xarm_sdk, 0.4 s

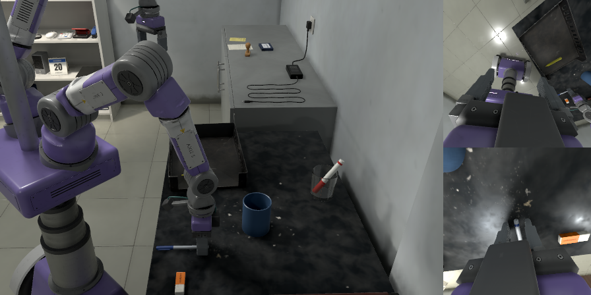R 164 -517 13, 0 0 -100, -71 -71 0, 34. L 429 -15 370, 0 0 -100, 0 -100 0, 94. Camera -371 -1090 805, 62 58 -52, 69 -73 0
right.set_servo_cartesian([163.6, -517.1, 13.0, -180.0, 0.1, -45.2])
right.set_gripper_position(305)
left.set_servo_cartesian([429.4, -14.9, 370.4, 180.0, 0.0, 0.0])
left.set_gripper_position(850)

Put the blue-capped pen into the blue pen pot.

right.set_servo_cartesian([163.5, -517.1, 13.2, -180.0, 0.1, -44.9])
right.set_gripper_position(10)
